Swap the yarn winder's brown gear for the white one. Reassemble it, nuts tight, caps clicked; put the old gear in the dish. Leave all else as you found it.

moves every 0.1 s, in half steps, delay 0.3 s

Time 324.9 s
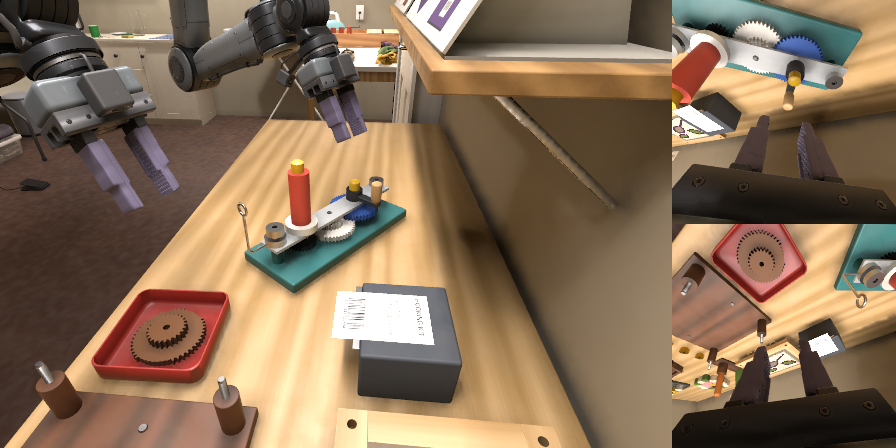C533 R448549337543587475550500587036e340536348 L504555407538587468564500577036e416539477

done
